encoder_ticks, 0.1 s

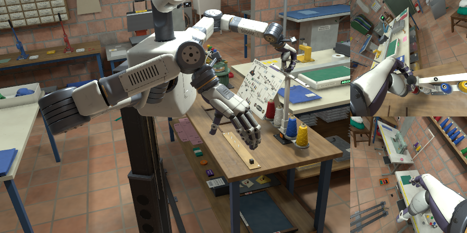R joints 65 110 -38 135 -91 78 -132, 360 -421 560, 0 0 -100, 96 -29 0, 96, tips 15 -12 123, 21 106 124, 4 106 125, -13 107 122, -28 104 102. L joints -25 99 18 108 59 -72 81, 491 537 414, -1 0 -100, -63 -78 1, 22, tips 15 -27 124, 24 -64 126, 6 -63 125, -10 -40 63, -21 -39 57. Torso joints 915. Base. Camera 471 -1135 976, -31 84 -44, 95 30 -10
2790,3300,1611,3579,1009,2941,545,96,15,-12,123,21,106,124,4,106,125,-13,107,122,-28,104,102,1765,3169,2253,3277,2715,1228,2968,22,15,-27,124,24,-64,126,6,-63,125,-10,-40,63,-21,-39,57,915,0,0,2048

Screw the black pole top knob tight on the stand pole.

2789,3298,1610,3576,1007,2940,544,96,15,-12,123,21,106,124,4,106,125,-13,107,122,-28,104,102,1838,3000,2303,3264,2733,1278,2555,6,15,-41,120,23,-56,123,6,-58,123,-10,-40,60,-21,-39,55,914,0,0,2048
